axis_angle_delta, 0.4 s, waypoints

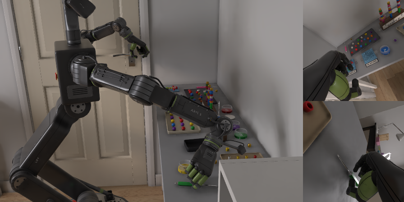R 328 -643 6, -49 24 -84, -43 -90 0, 9, tips 17 30 107, 18 64 108, 6 43 75, -10 40 66, -22 39 60. L 391 290 245, 0 -1 -100, -99 15 0, 13, tips 18 -27 106, 17 -67 108, 6 -43 74, -10 -41 66, -21 -39 60. Base. Camera -50 -1553 660, 25 91 -34, 96 -27 -4

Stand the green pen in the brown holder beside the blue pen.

right position: -0.1 0.0 -1.0; rotation: -0.47 -0.88 0.08 0.2; gripper: 0.9; thumb: 0.0 0.0 0.0; index: 0.0 0.0 0.0; middle: 0.0 -0.1 0.0; ring: 0.0 0.0 0.0; little: 0.0 0.0 0.0
left position: -0.1 0.1 0.0; gripper: 1.3; thumb: 0.0 0.0 0.0; index: 0.0 0.0 0.0; middle: 0.0 0.0 0.0; ring: 0.0 0.0 0.0; little: 0.0 0.0 0.0
base: 0.0 0.0 0.0
